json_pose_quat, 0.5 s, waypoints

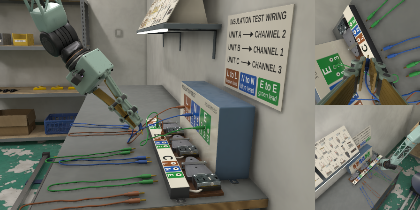R 663 580 147, 65 -20 -73, -54 56 -63, 10. Base. Camera 618 -262 404, 14 96 -24, 99 -14 1
{"arm": {"position": [0.663, 0.580, 0.147], "rotation": [0.271, -0.401, 0.840, -0.246], "gripper": 0.010}, "base": [0.000, 0.000, 0.000]}

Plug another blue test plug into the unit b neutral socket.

{"arm": {"position": [0.697, 0.636, 0.162], "rotation": [0.324, -0.100, 0.939, -0.057], "gripper": 0.000}}
